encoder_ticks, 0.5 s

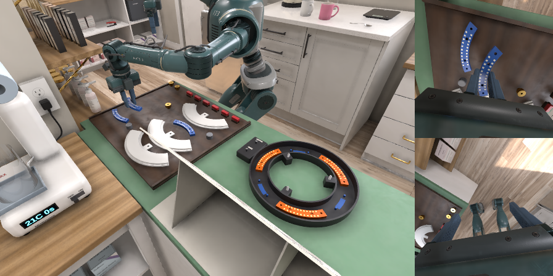R joints 119 18 -92 90 -62 97 -107, 416 -29 233, 0 0 -100, 0 -100 0, 110. L joints 93 63 -89 87 91 -93 -27, 494 390 69, 1 0 -100, -78 -62 -1, 20. Torso joints 304. Base. Camera 192 1206 559, 1 -76 -65, -100 4 -5
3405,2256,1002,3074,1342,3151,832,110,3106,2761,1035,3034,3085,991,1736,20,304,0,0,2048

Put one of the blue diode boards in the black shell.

3406,2256,1003,3072,1343,3153,832,110,3125,3017,1037,3180,3085,967,1555,10,303,0,0,2048
